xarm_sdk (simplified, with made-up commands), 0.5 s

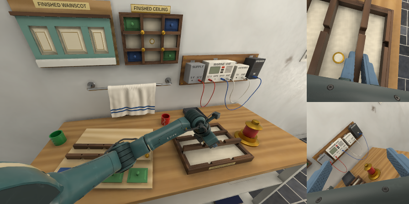R 345 -437 408, 100 4 -7, 1 -92 -40, 110. L 549 -109 68, 32 -53 -79, -86 -51 0, 13. Base. Head 21 30. Camera 114 32 500, 81 31 -50, 35 -94 0
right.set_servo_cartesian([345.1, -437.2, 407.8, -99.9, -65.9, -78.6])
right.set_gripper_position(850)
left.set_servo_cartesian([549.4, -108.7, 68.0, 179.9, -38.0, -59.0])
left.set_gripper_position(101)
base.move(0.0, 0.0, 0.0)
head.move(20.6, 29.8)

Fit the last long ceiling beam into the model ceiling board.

right.set_servo_cartesian([345.0, -437.2, 407.8, -99.8, -65.9, -78.7])
left.set_servo_cartesian([550.4, -106.8, 65.9, 179.8, -38.0, -58.9])
left.set_gripper_position(2)
